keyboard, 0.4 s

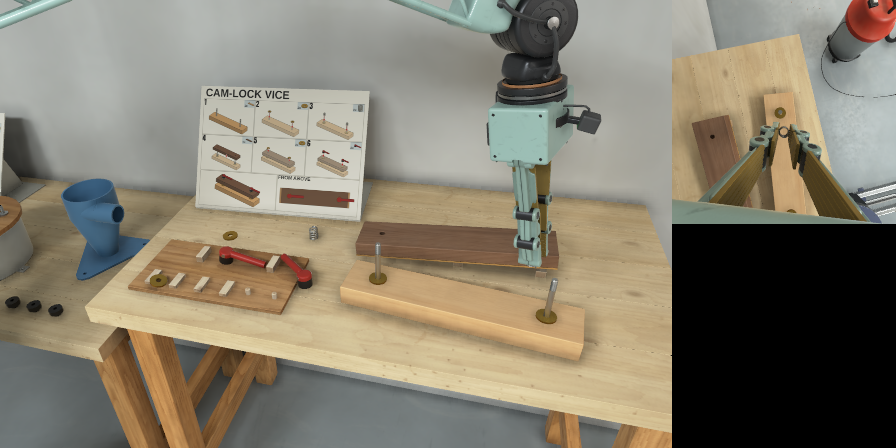R 290 491 665, 13 98 -11, -60 -1 -80, 19. Camera 1490, -2 55 84, 100 4 0

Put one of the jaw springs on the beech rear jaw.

> d10 f7 s1 q1 x8
